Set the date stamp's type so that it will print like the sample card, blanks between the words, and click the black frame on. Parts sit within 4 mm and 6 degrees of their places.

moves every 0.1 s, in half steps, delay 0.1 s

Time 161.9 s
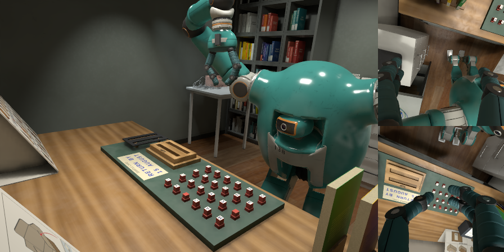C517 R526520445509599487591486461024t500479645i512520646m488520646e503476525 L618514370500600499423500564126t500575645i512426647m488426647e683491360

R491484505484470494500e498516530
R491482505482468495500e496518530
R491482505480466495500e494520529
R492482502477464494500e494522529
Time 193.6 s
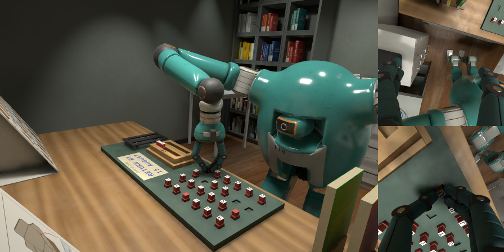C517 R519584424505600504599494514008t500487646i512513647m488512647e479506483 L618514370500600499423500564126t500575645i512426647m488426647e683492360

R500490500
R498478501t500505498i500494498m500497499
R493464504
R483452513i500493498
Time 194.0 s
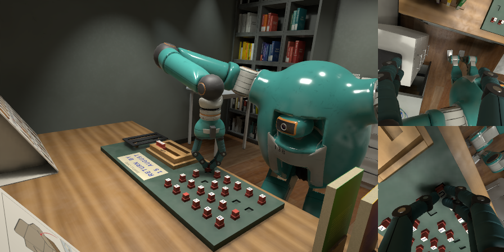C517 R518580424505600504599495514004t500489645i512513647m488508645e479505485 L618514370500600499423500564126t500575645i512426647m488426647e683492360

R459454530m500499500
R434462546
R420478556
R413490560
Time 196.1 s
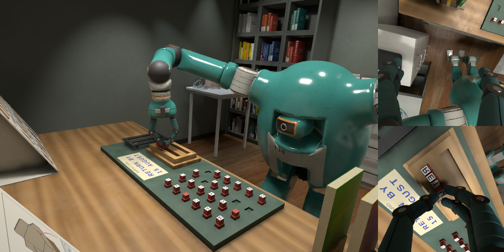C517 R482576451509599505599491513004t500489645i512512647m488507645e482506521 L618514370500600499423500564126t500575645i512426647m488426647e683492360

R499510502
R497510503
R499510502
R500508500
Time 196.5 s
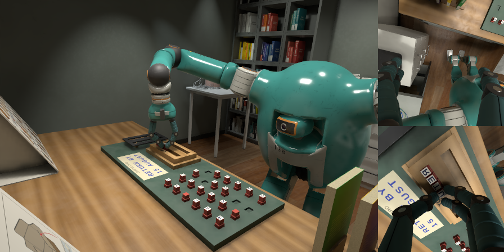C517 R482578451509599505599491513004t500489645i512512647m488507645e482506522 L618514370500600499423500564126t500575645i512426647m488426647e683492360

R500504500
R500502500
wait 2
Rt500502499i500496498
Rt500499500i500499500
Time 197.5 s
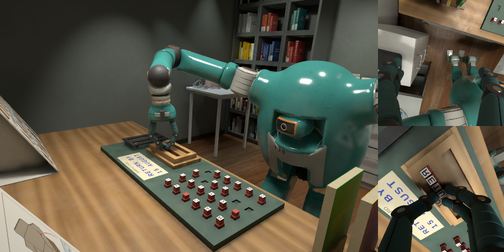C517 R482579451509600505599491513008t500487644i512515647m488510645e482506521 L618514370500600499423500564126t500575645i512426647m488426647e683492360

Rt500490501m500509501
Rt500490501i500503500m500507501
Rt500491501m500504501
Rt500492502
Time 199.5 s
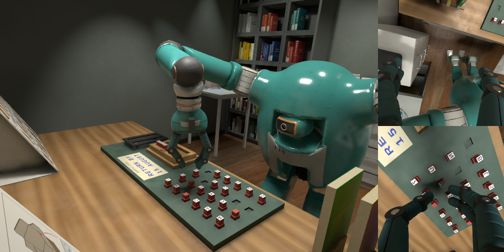C517 R506570395507600505599492513024t500479645i512520647m488520646e486504465 L618514370500600499423500564126t500575645i512426647m488426647e683492360

R543500409
R543500409
R541504409
R539508412497500503500
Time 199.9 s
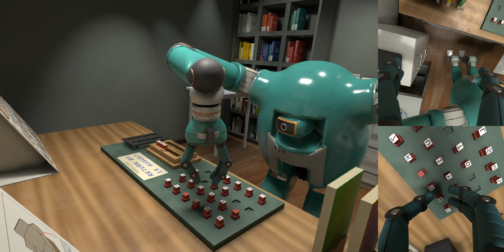C517 R515571375506600505599493514024t500479645i512520647m488520646e498507445 L618514370500600499423500564126t500575645i512426647m488426647e683492360

R534518424
R525530443
R515536465
R506532484
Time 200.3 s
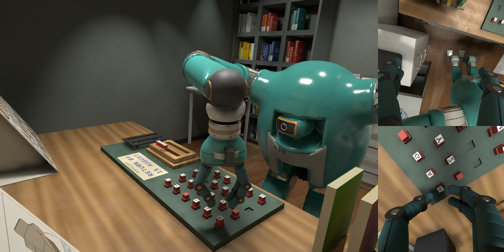C517 R520577362505600504599494514024t500479645i512520647m488520646e509513433 L618514370500600499423500564126t500575645i512426647m488426647e683492360

R501520496
R500508500
hold
hold
R498518501t500505500i500495500m500496500
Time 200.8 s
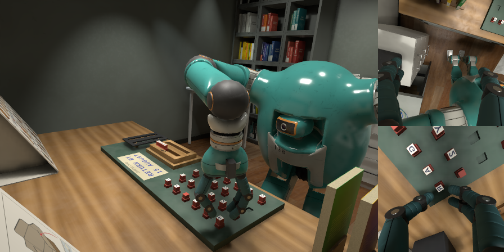C517 R520579361505600504599495514024t500479645i512520647m488520646e509514433 L618514370500600499423500564126t500575645i512426647m488426647e683492360

R496532501
R496530501t500505500i500495500m500496500
R498516501t500505500i500495500m500495500
Rt500505500i500495500
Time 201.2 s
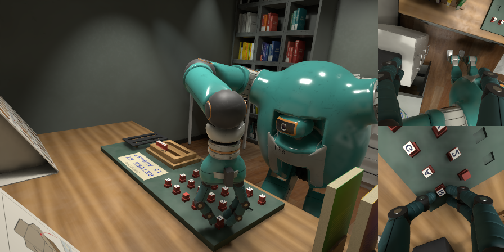C517 R520585361505600504599495514014t500484645i512515647m488516646e508517433 L618514370500600499423500564126t500575645i512426647m488426647e683492360

Rt500505500i500495500m500495500
Rt500501500i500499500m500499500
R500498500t500503498i500497498m500498499
R500490500t500506497i500495497m500497498
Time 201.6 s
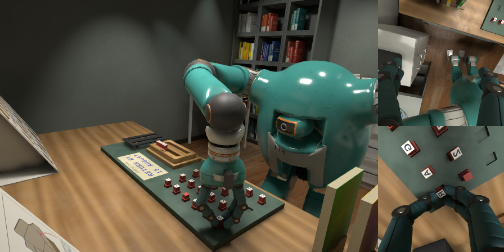C517 R520585361505600504599495514008t500487646i512513647m488512646e508517433 L618514370500600499423500564126t500575645i512426647m488426647e683492360

R499480502i500495498
R496462507i500494498m500497499
R493450519
R482452545
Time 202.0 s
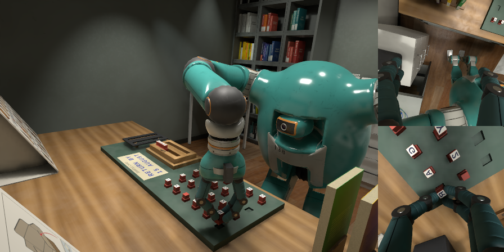C517 R519579363505600503599495514004t500489644i512513646m488509645e506512435 L618514370500600499423500564126t500575645i512426647m488426647e683492360

R468462571
R461476590t500504499e433466577
R458490599e435470587
R456496602
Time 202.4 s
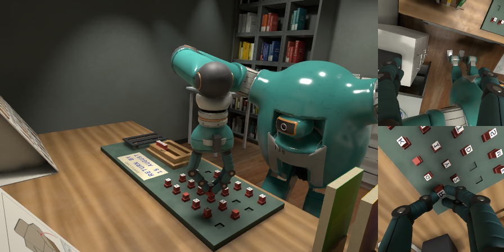C517 R513572379505600503599495514004t500489645i512513646m488508645e493505453 L618514370500600499423500564126t500575645i512426647m488426647e683492360

R456500600502498499500
R456502600
R458502601
R458500601
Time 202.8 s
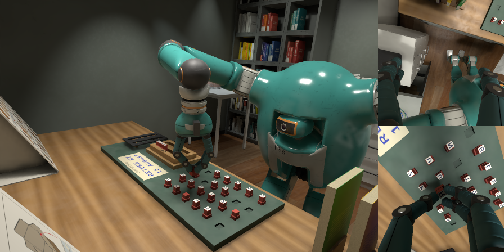C517 R503572402505600503599495515004t500489645i512513646m488508645e482503475 L618514370500600499423500564126t500575645i512426647m488426647e683492360

R456500600
R456500602
R458500601
R458500595e499500600
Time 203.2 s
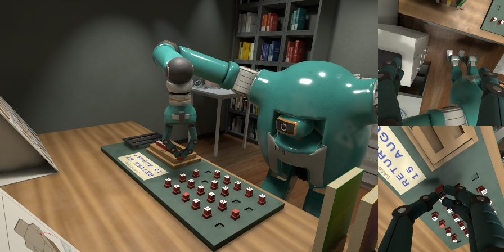C517 R494572424505600503599495515004t500489645i512513646m488508645e479504498 L618514370500600499423500564126t500575645i512426647m488426647e683492360

R461502588e507496591
R468504576
R475506559
R484508538
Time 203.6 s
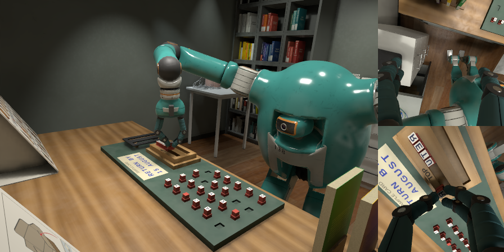C517 R487572443505600503599495515004t500489645i512513646m488508645e481504516 L618514370500600499423500564126t500575645i512426647m488426647e683492360

R491510521
R496508509
hold
hold
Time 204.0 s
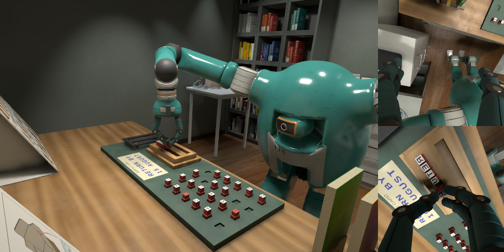C517 R485574447505600504599495515004t500489645i512513646m488508645e481505519 L618514370500600499423500563126t500575645i512426647m488426647e683492360

R497502503499502498500
R493506506497502497500
R495508505
R499508502499500498500
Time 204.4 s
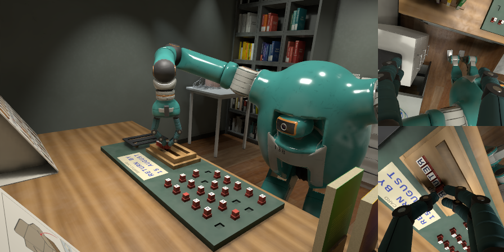C517 R484575448506600502599494514004t500489645i512513646m488508645e482505520 L618514370500600499423500564126t500575645i512426647m488426647e683492360

R500508500
R500510500
R500512500
R499512502
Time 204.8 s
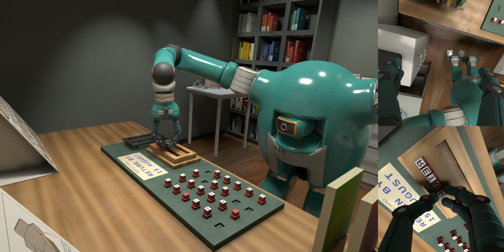C517 R484577448507600502599493514004t500489645i512513646m488508645e482505520 L618514370500600499423500564126t500575645i512426647m488426647e683492360

R499510502
R500506500
R500504500
hold
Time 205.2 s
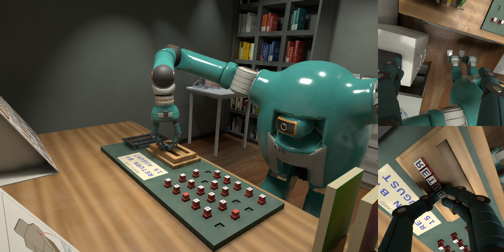C517 R484579448507600502599493514004t500489645i512513646m488508645e482506520 L618514370500600499423500564126t500575645i512426647m488426647e683492360

R500500500
hold
Rt500503499i500494498
Rt500501500i500498500
Rt500499500i500501500m500501500
Rt500498500i500502500m500502500
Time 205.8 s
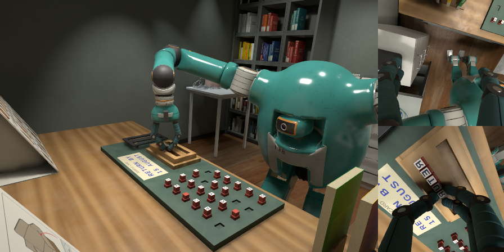C517 R484578448507600502599493514005t500489645i512513647m488508645e482506520 L618514370500600499423500564126t500575645i512426647m488426647e683492360

Rt500496500i500503499m500504500
Rt500495500i500504499m500505500
Rt500491500i500506500m500508501
Rt500491500i500504500m500508501
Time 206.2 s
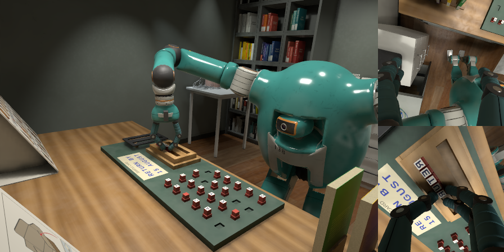C517 R484578448507600502599493514012t500485645i512517646m488512645e482506520 L618514370500600499423500564126t500575645i512426647m488426647e683492360

Rt500491501m500506502
Rm500504501
R500498500t500495501m500502501
R500484500
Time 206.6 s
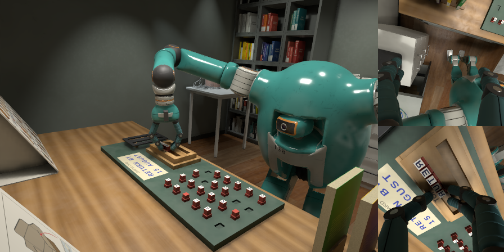C517 R484578448506600502599493514025t500477645i512520646m488519646e482506520 L618514370500600499423500564126t500575645i512426647m488426647e683492360

R501468498t500500501
R512466484t500503500
R524472468t500504500
R540482449
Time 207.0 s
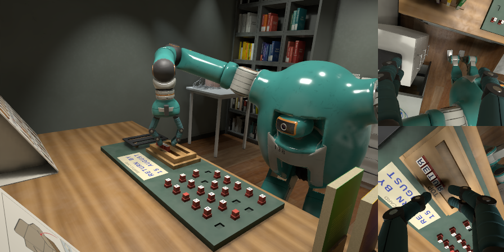C517 R486572446507600502599493514026t500476646i512520646m488520647e481504518 L618514370500600499423500564126t500575645i512426647m488426647e683492360

R550490434501500502500
R558496425e492488415
R562500424e499484409
R560508425501500502500e502492406
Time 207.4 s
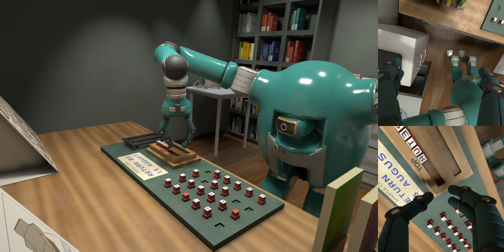C517 R497570431506600503599494514024t500478646i512520646m488520647e479502500 L618514370500600499423500564126t500575645i512426647m488426647e683492360

R555516430
R543528446500500500500
R527538465
R513536482
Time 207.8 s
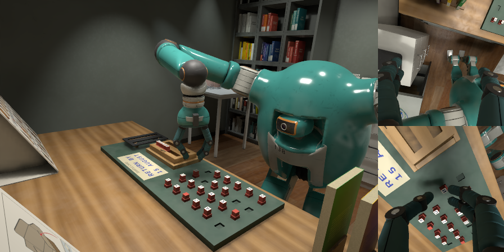C517 R508575418505600504599494514024t500478646i512520646m488520647e480504484 L618514370500600499423500564126t500575645i512426647m488426647e683491360

R505528495
R500516500
hold
hold
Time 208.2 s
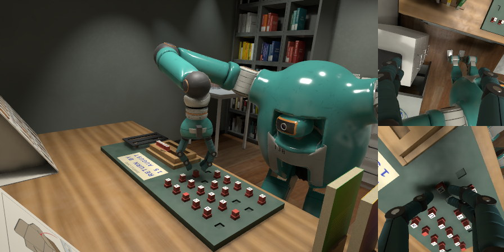C517 R509580416505600503599494514024t500478646i512520646m488520647e480505482 L618514370500600499423500564126t500575645i512426647m488426647e683491360

hold
R500512500t500506500i500496500m500495500
R500524500
R502522501t500506500i500496500m500495500
R501512502t500506500i500496500m500495500
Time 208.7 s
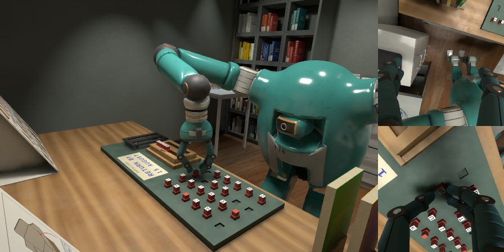C517 R509583416505600504599494514016t500483646i512517646m488516647e479507482 L618514370500600499423500564126t500575645i512426647m488426647e683491360

R500506500t500505500i500496500m500495500
Rt500504500i500496500m500495500
Ri500496500
R500498500t500503499i500499500m500499500
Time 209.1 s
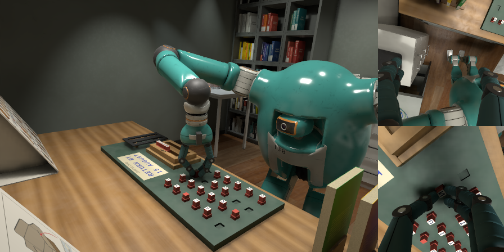C517 R509584416505600503599494514007t500488646i512514647m488511647e479507481 L618514370500600499423500564126t500575645i512426647m488426647e683491360

R500492500t500506497i500497498m500498498
R500482500t500507497i500496498m500497498
R497468503i500495498
R493456510i500493498m500498499
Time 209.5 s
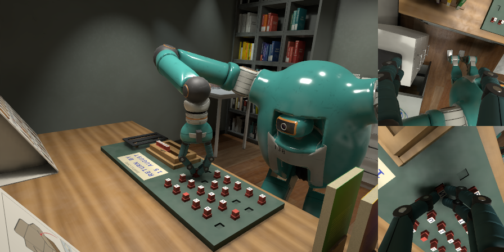C517 R509582416505600503599494514004t500490645i512514646m488508645e480506483 L618514370500600499423500564126t500575645i512426647m488426647e683491360

R479454529m500498500e501474539
R464460548500498500500
R451474562
R445486570
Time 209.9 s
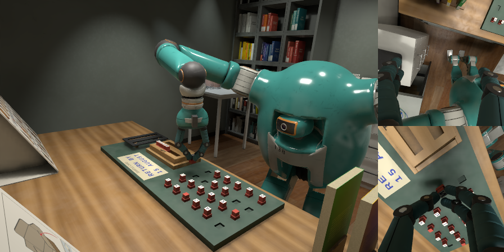C517 R503572424505600503599495515002t500490645i512514647m488506645e479502495 L618514370500600499423500564126t500575645i512426647m488426647e683492360

R445496570
R450502564
R457504554
R468506542
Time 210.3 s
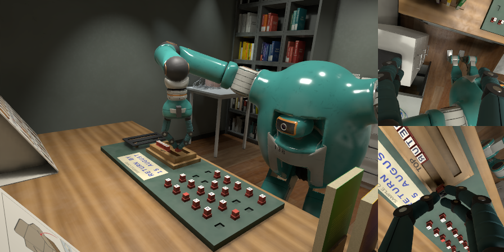C517 R491572439505600503599494515002t500490645i512514647m488506645e480504512 L618514370500600499423500564126t500575645i512426647m488426647e683492360

R479508527
R487510514
R495506505
hold
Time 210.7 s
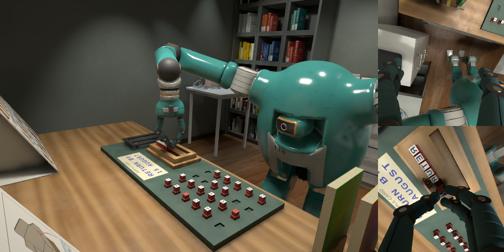C517 R487573444505600503599495515002t500490645i512514647m488506645e481505516 L618514370500600499423500563126t500575645i512426647m488426647e683492360

hold
R495504504503502495500
R491508507502504491500
R493510506
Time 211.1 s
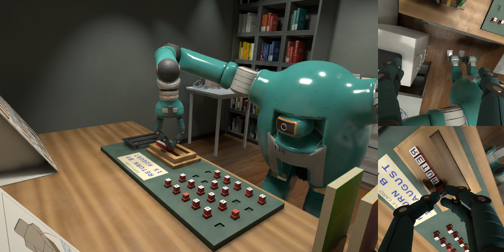C517 R487574445507600504599492514002t500490645i512514647m488506645e481505517 L618514370500600499423500564126t500575645i512426647m488426647e683492360

R499508502
R500510500502500499500
R500512500
R498512501
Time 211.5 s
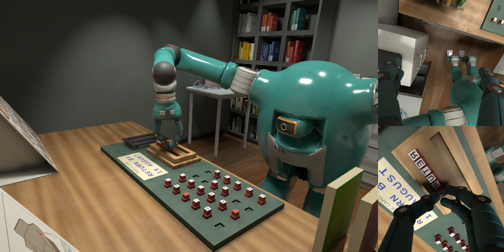C517 R486576445509599505599490513002t500490645i512514647m488506645e480506516 L618514370500600499423500564126t500575645i512426647m488426647e683492360

R499510502
R499508502
R500508500t500504499i500492497
hold
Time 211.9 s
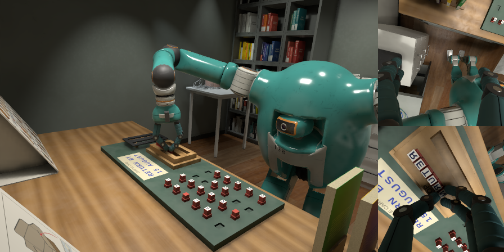C517 R486578446509599505599490513002t500490645i512514647m488506645e480506516 L618514370500600499423500564126t500575645i512426647m488426647e683492360

hold
R500502500t500503499i500494498
Rt500501499i500498499
Rt500499500i500501500m500501500
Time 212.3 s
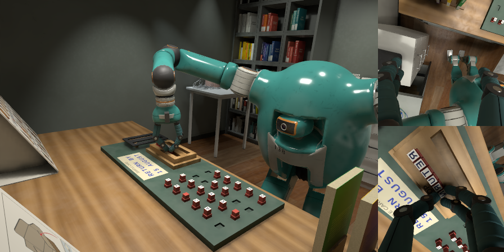C517 R486578446509599505599491513002t500490645i512514647m488506645e480506516 L618514370500600499423500564126t500575645i512426647m488426647e683492360

Rt500498500i500502500m500503500
Rt500496500i500503500m500504500
Rt500495500i500504500m500505500
Rt500488501i500507500m500510501
